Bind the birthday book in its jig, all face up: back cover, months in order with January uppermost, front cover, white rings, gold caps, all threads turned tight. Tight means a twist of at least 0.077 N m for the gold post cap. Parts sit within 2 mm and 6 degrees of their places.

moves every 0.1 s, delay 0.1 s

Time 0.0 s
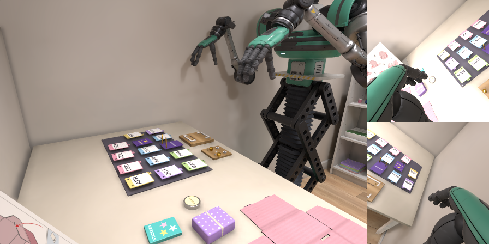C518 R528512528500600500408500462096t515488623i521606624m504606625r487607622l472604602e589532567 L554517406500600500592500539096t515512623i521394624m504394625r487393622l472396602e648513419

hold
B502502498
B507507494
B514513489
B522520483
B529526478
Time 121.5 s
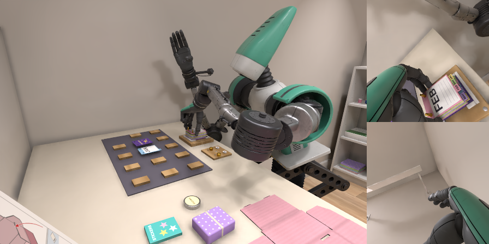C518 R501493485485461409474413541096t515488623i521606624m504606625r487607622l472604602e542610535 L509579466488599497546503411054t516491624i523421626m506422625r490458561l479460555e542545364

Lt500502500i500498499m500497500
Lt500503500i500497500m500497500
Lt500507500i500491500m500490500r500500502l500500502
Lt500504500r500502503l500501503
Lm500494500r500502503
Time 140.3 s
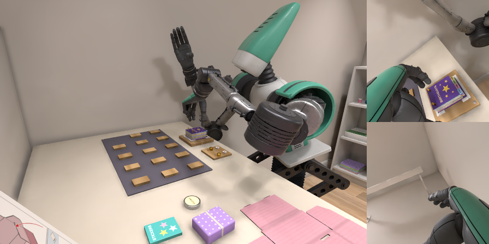C518 R502488485485461409475412541096t515488623i521606624m504606625r487607622l472604602e543606535 L514567460503600503548501412071t515497625i524411625m507410625r490460566l478461560e549539359

R501481500e510479490 Le509485500
R501479500e511477488 Le510483500
R500479500e511476487 Le510483501
R500479500e510476488 Le509483501
R500478500e509475490 Le509484502
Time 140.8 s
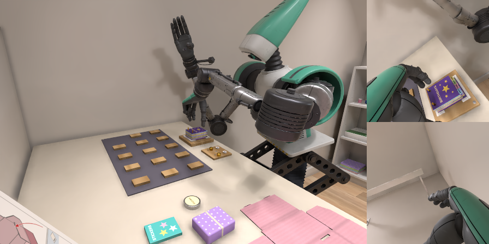C518 R502478485485461409475412541096t515488623i521606624m504606625r487607622l472604602e548594530 L514567460503600503548501412071t515497625i524411625m507410625r490460566l478461560e554531359

R499478500e509474490 L500500500e509483502
R500479500e509474489 Le508482502
R500480500e509476489 Le508483502
R499481500e509476490 Le507484503
R499483500e509477491 L500499500e506485503
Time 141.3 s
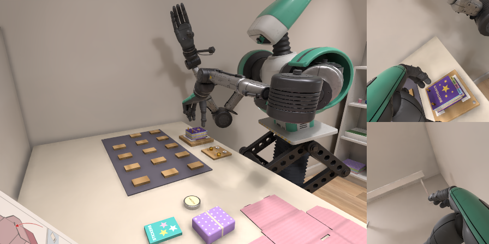C518 R502467485485461409475412541096t515488623i521606624m504606625r487607622l472604602e552581524 L514567460503600503548501412071t515497625i524411625m507410625r490460566l478461560e558522360

R499486500e508481492 Le505487502
R499487500e505484493 Le504489502
R498490499e503487495 L500499500e503492501
R499492499e502490496 Le502494501
R499496500500500499500e502494496 L500499500
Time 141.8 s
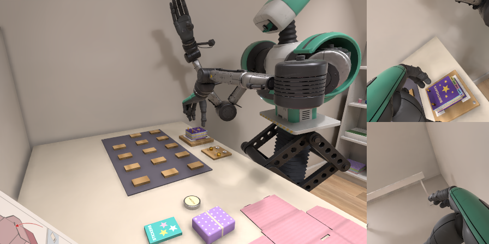C518 R502460485485461409475412541096t515488623i521606624m504606625r487607622l472604602e556572520 L514567460503600503548501412071t515497625i524411625m507410625r490460566l478461560e561515361

Re500498497
hold
hold
hold
hold
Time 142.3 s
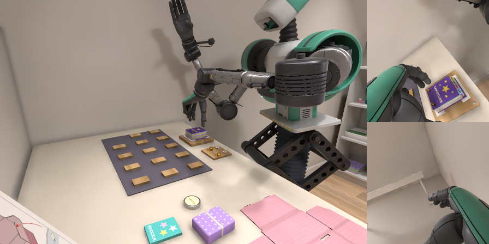C518 R501459485485461409474413541096t515488623i521606624m504606625r487607622l472604602e556571518 L514567460503600503548501412071t515497625i524411625m507410625r490460566l478461560e561515361

Li500499500
Lt500502500i499496501m499507499
Lt500507500i496491500m498523490
Lt500512499i494488499m499541469
Lt500512499i493489498m501536455
Lt500508498m502519464
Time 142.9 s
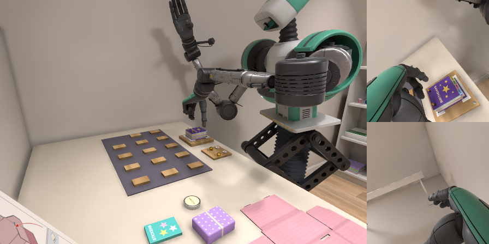C518 R501459485485461409474413541096t515488623i521606624m504606625r487607622l472604602e556571518 L514567460503600503548501412069t515506624i519398625m505447602r490460566l478461560e561515361

Lt500504499
Lm500500494
hold
L501500499t500494501i500503501
L506500495500500501500t500488502i500508502
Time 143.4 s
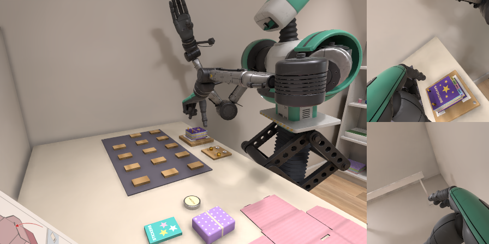C518 R501459485485461409474413541096t515488623i521606624m504606625r487607622l472604602e556571519 L514567460503600503548501412072t515512623i516395624m506456574r490460566l478461560e561515361

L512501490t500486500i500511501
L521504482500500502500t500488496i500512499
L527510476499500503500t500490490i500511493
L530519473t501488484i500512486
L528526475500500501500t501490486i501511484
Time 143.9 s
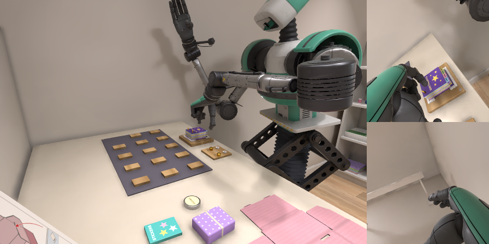C518 R501459485485461409474413541096t515488623i521606624m504606625r487607622l472604602e556571519 L523570452499600502548502412041t516491618i516414621m506456574r490460566l478461560e570515355

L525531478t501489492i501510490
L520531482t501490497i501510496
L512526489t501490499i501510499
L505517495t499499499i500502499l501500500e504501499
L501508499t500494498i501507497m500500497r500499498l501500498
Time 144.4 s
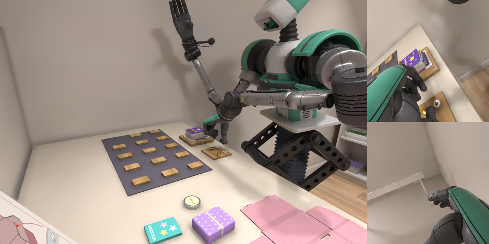C518 R501459485485461409474413541096t515488623i521606624m504606625r487607622l472604602e556571519 L533584443499600503548503412016t517475606i517431608m506456574r490460566l478461560e585519348

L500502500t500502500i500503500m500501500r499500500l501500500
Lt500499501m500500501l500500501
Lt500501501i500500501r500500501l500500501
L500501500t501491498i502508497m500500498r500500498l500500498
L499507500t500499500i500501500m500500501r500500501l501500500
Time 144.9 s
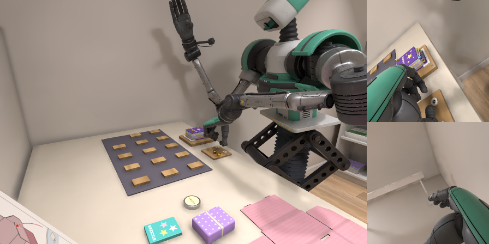C518 R501459485485461409474413541096t515488623i521606624m504606625r487607622l472604602e556570518 L533585442499600502548503412013t517473606i518435607m506456574r490460566l479461559e585519348

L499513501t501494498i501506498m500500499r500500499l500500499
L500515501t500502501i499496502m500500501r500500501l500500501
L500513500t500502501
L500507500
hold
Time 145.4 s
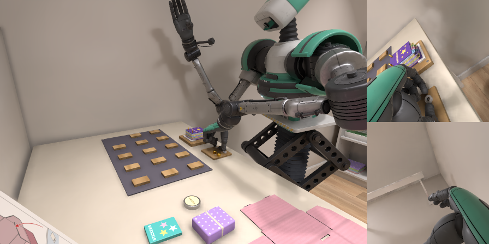C518 R501459485485461409474413541096t515488623i521606624m504606625r487607622l472604602e556570518 L533591442499600502548503412010t517471606i518435607m506457574r490460566l479461559e584521348

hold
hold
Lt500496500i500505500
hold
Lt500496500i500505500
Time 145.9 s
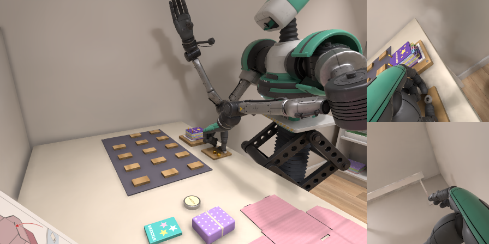C518 R501459485485461409474413541096t515488623i521606624m504606625r487607622l472604602e556570518 L533591443499600502548503412008t517470606i518437608m506457574r490460566l479461559e583521348

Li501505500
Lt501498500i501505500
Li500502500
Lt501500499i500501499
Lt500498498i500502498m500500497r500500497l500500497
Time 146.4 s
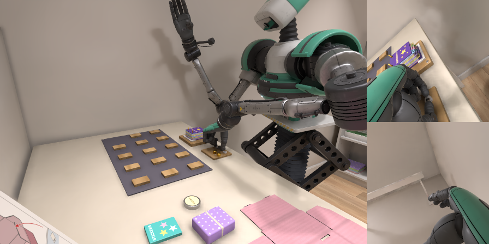C518 R501459485485461409474413541096t515488623i521606624m504606625r487607622l472604602e556570518 L533591443499600502548503412003t518467606i518442608m506457574r490460566l479461559e583521348

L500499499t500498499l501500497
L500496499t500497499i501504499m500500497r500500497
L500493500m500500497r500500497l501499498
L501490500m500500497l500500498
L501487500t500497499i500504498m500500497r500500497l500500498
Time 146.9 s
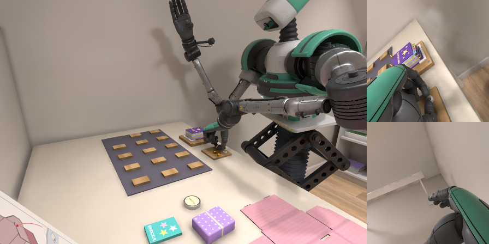C518 R501459485485461409474413541096t515488623i521606624m504606625r487607622l472604602e556570518 L533590442499600502548503412002t518466606i519442608m506457569r490460561l479460556e584521348

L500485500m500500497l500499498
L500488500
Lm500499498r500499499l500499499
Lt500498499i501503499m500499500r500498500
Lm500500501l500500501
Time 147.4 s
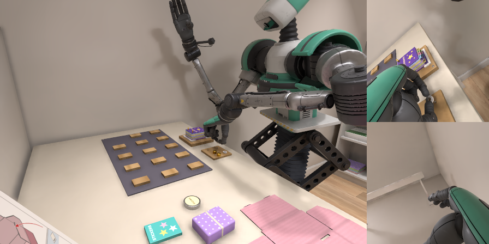C518 R501459485485461409474413541096t515488623i521606624m504606625r487607622l472604602e556570518 L533585442499600502548503412002t518466606i518442608m506456565r490460559l478459553e585519348

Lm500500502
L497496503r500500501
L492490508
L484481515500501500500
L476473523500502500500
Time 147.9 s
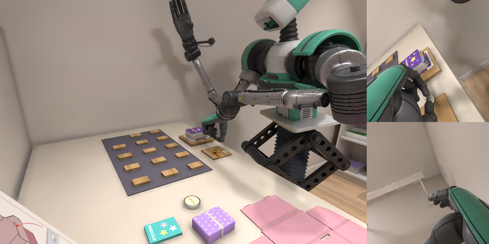C518 R501459485485461409474413541096t515488623i521606624m504606625r487607622l472604602e556570518 L531582444499600502548503412002t518466606i519442608m506456567r490459560l478459554e583519348

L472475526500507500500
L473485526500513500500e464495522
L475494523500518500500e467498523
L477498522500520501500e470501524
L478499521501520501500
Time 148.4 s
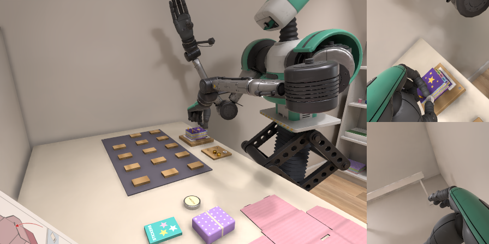C518 R501459485485461409474413541096t515488623i521606624m504606625r487607622l472604602e557570518 L518574457500600502529502404002t518466606i519442608m506456567r490459560l478459554e565517358

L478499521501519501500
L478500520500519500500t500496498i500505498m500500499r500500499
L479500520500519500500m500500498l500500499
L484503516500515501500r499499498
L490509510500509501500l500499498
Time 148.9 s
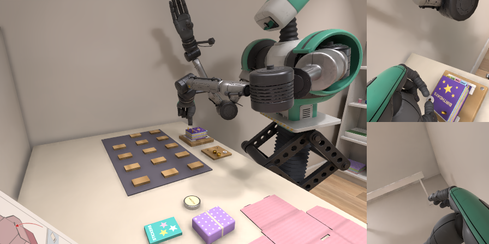C518 R501459485485461409474413541096t515488623i521606624m504606625r487607622l472604602e557570518 L507574468501600503495503400002t518466606i518442608m506456566r490459559l478459554e552520373

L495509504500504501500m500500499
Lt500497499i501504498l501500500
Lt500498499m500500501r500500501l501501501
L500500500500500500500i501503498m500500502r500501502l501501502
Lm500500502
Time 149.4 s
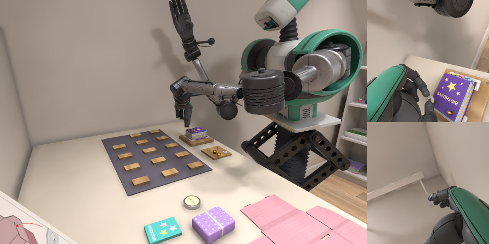C518 R501459485485461409474413541096t515488623i521606624m504606625r487607622l472604602e556570518 L505577469500600503489503401002t518467607i519443608m506456566r490458559l478459553e549523378

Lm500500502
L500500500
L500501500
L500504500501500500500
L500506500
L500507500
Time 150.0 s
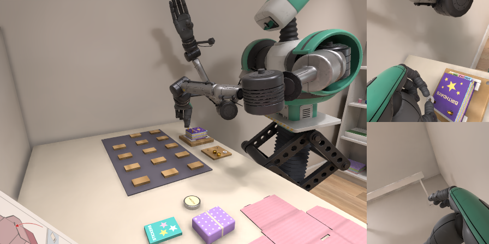C518 R501459485485461409474413541096t515488623i521606624m504606625r487607622l472604602e557570518 L505578469500600503489503401002t518467607i519443608m506456568r490459560l479460554e549523378

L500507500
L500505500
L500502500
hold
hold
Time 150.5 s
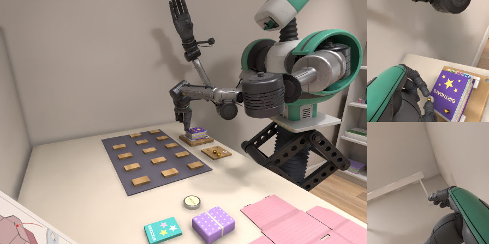C518 R501459485485461409474413541096t515488623i521606624m504606625r487607622l472604602e557570518 L504581469500600503489503401002t518467607i519443608m506456568r490459560l479460554e549525378

Li500502499
Lt500499500i500501500
Lt500501500i500499500
Lt500502500i500498500
Lt500503500i500497500
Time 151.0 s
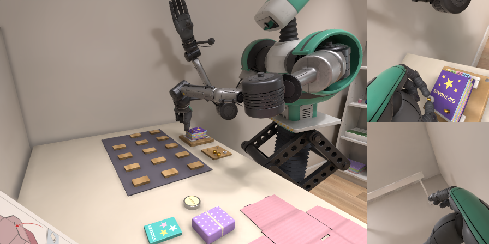C518 R501459485485461409474413541096t515488623i521606624m504606625r487607622l472604602e557570518 L504581469500600503489503401003t518467607i519443608m506456568r490459560l479460554e549525378

Lt500506500i499493500m500500503r500500502l500500502
Lt500503500m500501504l500500503
Lm500501505r500500502
L500498500m500500503r500500502l500500502
L500491500r500500502
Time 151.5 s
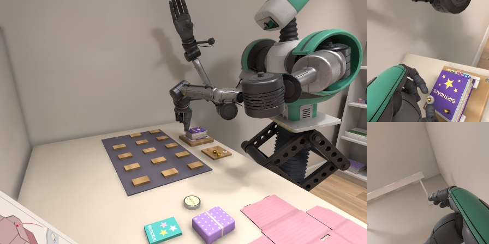C518 R501459485485461409474413541096t515488623i521606624m504606625r487607622l472604602e557570518 L504581469500600503489503401011t518472607i518435608m506457572r490459562l478460557e549525378

L502484498500499500500m500500501r500500502l500500501e500489495
L510482490500496500500
L519486480499492500500r500501501
L528492470499489500500r500501501l501501501
L534498464499487499500
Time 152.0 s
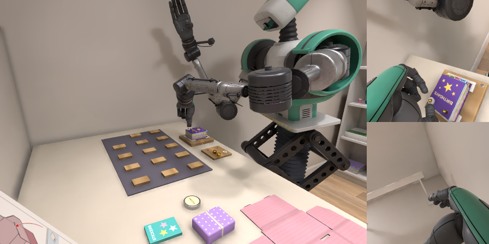C518 R501459485485461409474413541096t515488623i521606624m504606625r487607622l472604602e556570518 L508574465500600503495503400011t518472607i518435608m506457574r490459565l478460558e552520372

L537504461499486499500r500500501
L536508461500486499500r500500501
L535512462500487499500e549494467
L535515463500488499500
L534515465500489500500
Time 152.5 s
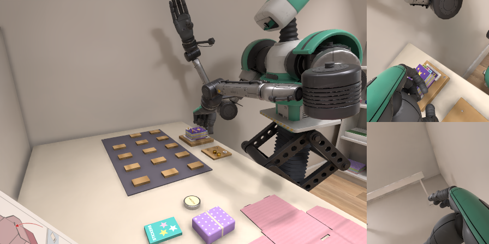C518 R501459485485461409474413541096t515488623i521606624m504606625r487607622l472604602e556570518 L526577446499600502519502402011t518472607i518435608m506457574r490460566l479461559e575518352

L530516469500491500500
L519516479499494499500
L509516490499497499500
L503510497
hold
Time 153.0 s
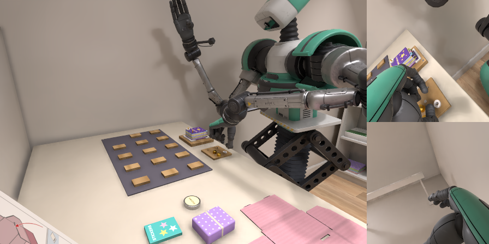C518 R501459485485461409475413541096t515488623i521606624m504606625r487607622l472604602e556570518 L539585433499600502533502406011t518472607i518435608m506457574r490460566l479461559e595517344

hold
L500501500
L500506500501500500500
L500512500
L500515500
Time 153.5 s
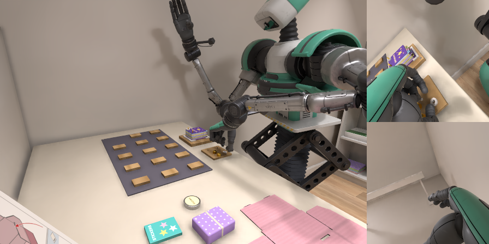C518 R501459485485461409474413541096t515488623i521606624m504606625r487607622l472604602e556570518 L539587433499600503533503406011t518472607i518435608m506457574r490460566l479461559e595517344

L500513500500500501500
L501508500
hold
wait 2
Lt500497500i500503500
Lt500495500i500505500
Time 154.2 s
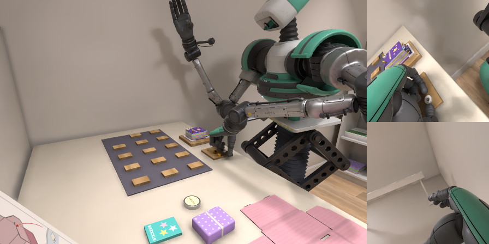C518 R501459485485461409474413541096t515488623i521606624m504606625r487607622l472604602e556570518 L539591433499600503533503406011t517471606i518435608m506457574r490460566l479461559e594519345

hold
Li500505500
Li500505500
Lt500498500
Lt500501499i500501499r500500499
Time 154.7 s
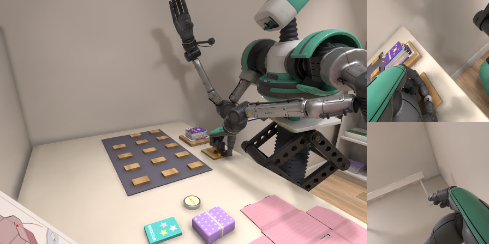C518 R501459485485461409474413541096t515488623i521606624m504606625r487607622l472604602e556570518 L539592433499600503533503406003t517467606i518441608m506457574r490460566l479461559e594519345

Lt501498498i501502498m500500497r500500497l500500498
L500501499t501498499l501500497
L500498499t501497500i501503500m500500497r500500497
L500494500m500500497r500500497l501499498
L500491500i500504499m500500497r500500497l500500498
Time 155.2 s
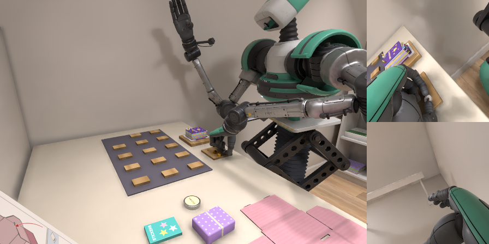C518 R501459485485461409474413541096t515488623i521606624m504606625r487607622l472604602e556570518 L539591432499600503533503406002t518466606i519441607m507457571r490460563l479461557e594519345

L500489500t500497499i500505498m500500497r500500497l500500498
L500487500m500500497r500499497l500500498
L500486500t500496498m500500497
L500490500m500499498l500499499
Lm500499498r500499499l500499499
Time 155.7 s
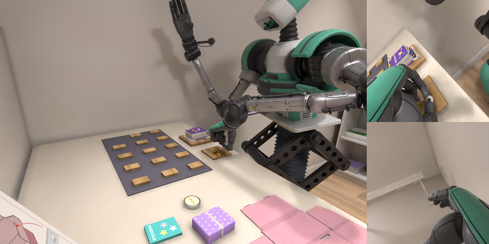C518 R501459485485461409474413541096t515488623i521606624m504606625r487607622l472604602e556570518 L539586432499600503533503406002t518467606i518442608m507457566r490459559l479460553e596517344

hold
hold
hold
L496494504
L490488510
L481479518500501500500
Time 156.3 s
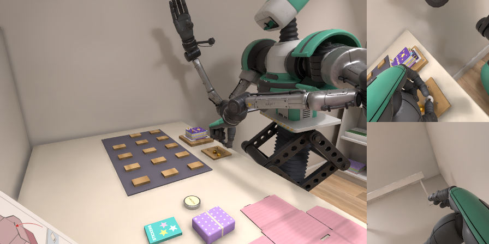C518 R501459485485461409474413541096t515488623i521606624m504606625r487607622l472604602e556570518 L538583433499600503533503406003t518467606i518442608m507456564r490458558l478459553e595517344

L474474526500503500500e461496512
L469478531500508500500
L467487532500514500500
L467495532500518500500
L468498531500519501500
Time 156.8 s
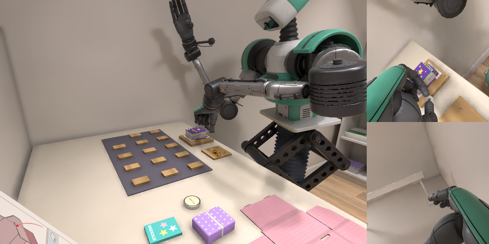C518 R501459485485461409474413541096t515488623i521606624m504606625r487607622l472604602e557570518 L523574448500600503519503402003t518467606i518442608m507456564r490458558l478459553e575517352

L470500529501518501500
L473501527501517501500
L481505519500512500500
L489510511500507500500e487503515
L496508504
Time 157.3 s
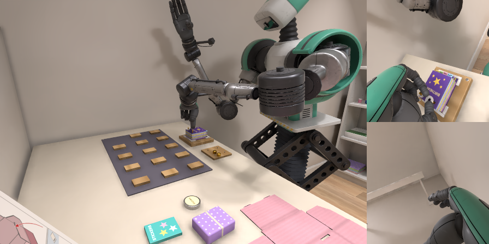C518 R501459485485461409474413541096t515488623i521606624m504606625r487607622l472604602e557570518 L510576460501600503491503400003t518467606i518442608m507456564r490458558l478459553e556521369

hold
hold
hold
L500501499
hold
L500504499
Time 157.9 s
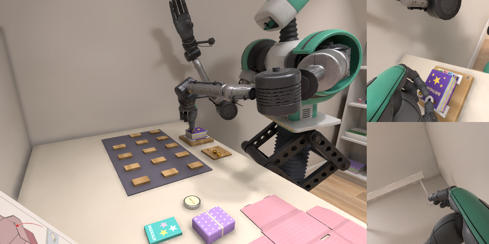C518 R501459485485461409474413541096t515488623i521606624m504606625r487607622l472604602e556570518 L509577461500600503490503401003t518467606i518442608m507456564r490458558l478459553e554521370

L501506499
L501507500
L500506500
L500504500
L500502500
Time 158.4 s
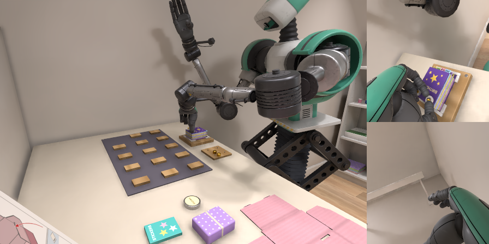C518 R501459485485461409474413541096t515488623i521606624m504606625r487607622l472604602e556570518 L509580461500600503490503401003t518467606i518442608m507456564r490458558l478459553e555523370

hold
hold
Lr500499499
Lt500498499i501502499
Lt500501500i500499500r500501500
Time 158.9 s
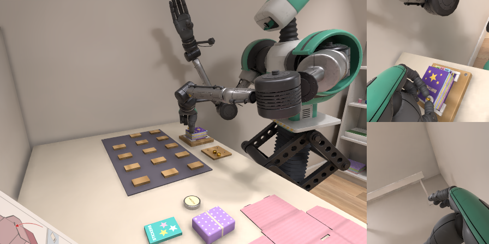C518 R501459485485461409474413541096t515488623i521606624m504606625r487607622l472604602e556570518 L509581461500600503490503401003t518466606i518442608m507456564r490458558l478459553e555523370

Lr500501501
Lt500502500i499498500
Lt500506501i499493500m500501504r500500502l500501502
Lt500504501m500500506r500500504l501502503
Lt500502500m500501507l501502503
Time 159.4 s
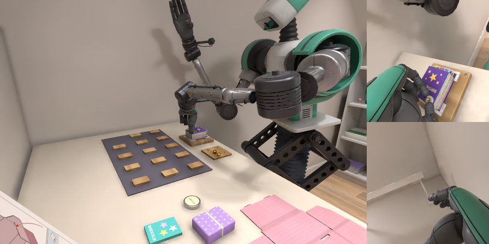C518 R501459485485461409474413541096t515488623i521606624m504606625r487607622l472604602e556570518 L509581461500600503490503401007t518469607i518439608m507456565r490459559l478460553e555523370

Lm500500505r500500504l501501503
L500495500m500500504r500500502
L500489500r500500502l500500502
L500484500r500500502
L500483500l500500501
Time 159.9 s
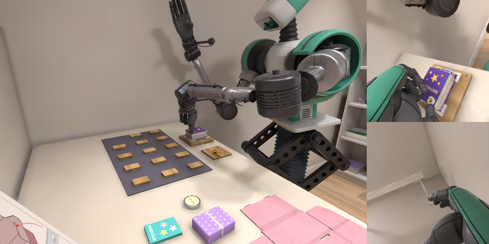C518 R501459485485461409474413541096t515488623i521606624m504606625r487607622l472604602e556570518 L509579461500600503490503401011t518472607i517435608m507457574r490459564l479462558e555522370

L500487500r500501501l500500501
Lr500501501
L501498500l500499501
hold
hold
Rt507504501i500503499m500501500
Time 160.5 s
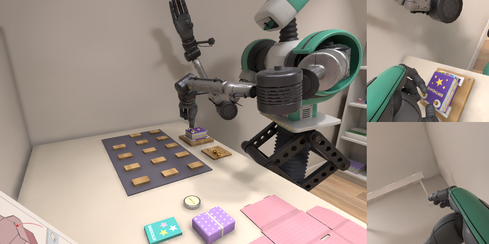C518 R501459485485461409474413541096t515488623i521606624m504606625r487607622l472604602e556570518 L509574461500600503490503401011t518472607i517435608m507456574r490460566l479461560e555521370

Rt537527501i501509496m500509499r500504499
Rt557557487i503525486m500526493r499513495l497504497
Rt548581466i505530479m500533487r496528485l494509493
Rt508585454i504526478m500529484r496530480l490516486
Rt484558465i503515485m501520484r497520485l491516485
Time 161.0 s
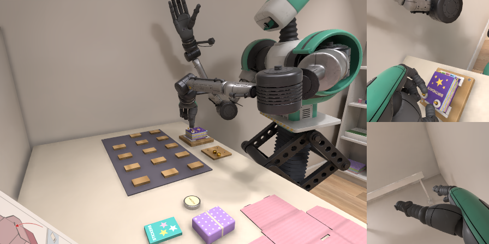C518 R501459485485461409474413541061t580559601i525632609m504638616r485629611l468609599e556570518 L509574461500600503490503401011t518472607i517435608m507456574r490460566l479461560e555521370

Rm501511490r498509491l494510489
Rt489509496m500506494r499504495
Rt493504499l499503497
Rl499502497 Lt500501501i500498502m500500501
Rt497502499l499502497 Lt500508510i500489512m499499514
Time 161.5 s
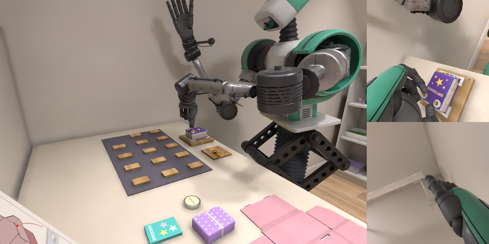C518 R501459485485461409474413541029t557602576i527640601m504654602r482644597l460622587e556570518 L509574461500600503490503401011t518472607i517434608m507456574r490460566l479461560e554521370

Rl500501499 Lt500520517i500474517m498483537
Lt499532515i505467512m499459546
Rt501500499 Lt500531506i505474503m501448533
Rl500501499 Lt498518499i505488498m502461512
Rt499500500 Lt498508498m501475501
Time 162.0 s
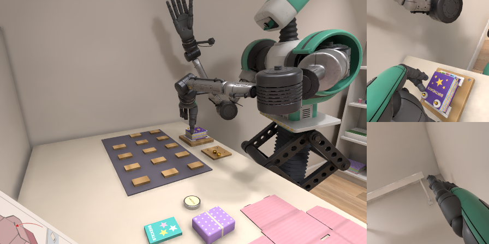C518 R501459485485461409474413541028t556604574i527640601m504654602r482645597l460623585e556570518 L509574461500600503490503401089t517507625i522396625m506411626r490460566l479461560e554521370

Rt499500500 Li502498499
hold
hold
R508502499503500505500e501501507 L502493496500501501500t500499500i500499499m500502500
R517507497507501510500i500503496e503503515 L506487491500504501500t500493501i500504500m500508500
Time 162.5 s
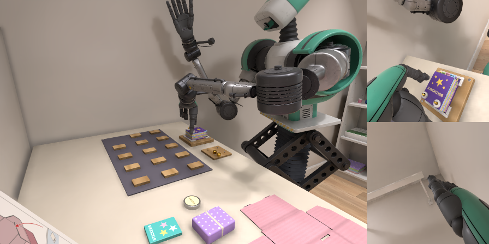C518 R501459485485462409475412541028t555604574i527640601m504654602r482645597l460624584e556570518 L510573461500600503490503401096t515512623i524399626m506394625r490460566l479461560e554521370

R528517493514503517500e507505525 L514489478500510500500t500488501i500508499m500512500
R536528488520506523500e511506537 L523497466499516500500t499485501m500512500
R535541483525509527500e515505545 L529504457499518500500t499487500i500504498m500512500
R529551481527511528500e519505539 L531508455499519500500t500488500i500506499m500512500
R518558482529513526500 L530513456500518499500t500487500i500512500m500512500
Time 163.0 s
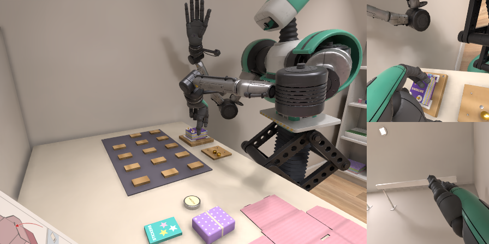C518 R516474479484487402512401511028t555604574i526640601m504654602r482645597l460624584e561573533 L519571445499600503468502405068t515494624i523409625m506412625r490460566l479461560e562519361

R508562484529515523500 L527516459500516499500t500488500i500512500m500512500
R497564488529517520500 L519518471499511499500t500490500i500512500m500512500
R490564493528518518500 L510517485499506500500t500491500i500512500m500510500e508501495
R483563500527519514500 L504512495t500498500i500505500m500505500
R479562505526520510500 Lt500497500i500505500m500503500
